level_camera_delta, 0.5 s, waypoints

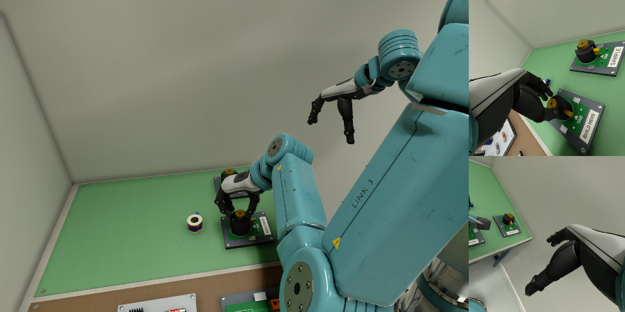R 227 353 630, 0 100 0, -56 0 83, 96, tips 15 -12 123, 21 106 124, 4 106 125. L 6 512 515, 0 100 1, 94 0 -33, 28, tips 16 -25 125, 23 -68 125, 6 -68 126. Base. Camera 1434, -1 56 83, 100 1 0

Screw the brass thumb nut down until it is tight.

R500500500 L502501500498434500499t500500500i500499500m500500500 B500500500
